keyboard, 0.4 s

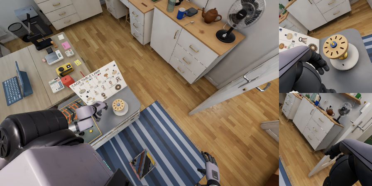R 428 850 -155, 6 97 23, 39 -23 89, 96, tips 15 -12 123, 26 106 124, 5 106 125, -16 106 122, -40 102 103. L -286 811 185, -13 98 -16, -44 -21 -87, 43, tips 15 -17 125, 23 -76 126, 5 -76 125, -11 -40 66, -27 -38 59. Base. Head 44 67. Camera 1008, 0 92 39, 100 0 0

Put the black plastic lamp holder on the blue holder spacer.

L> a57 f14 s38 i2 q29 j6
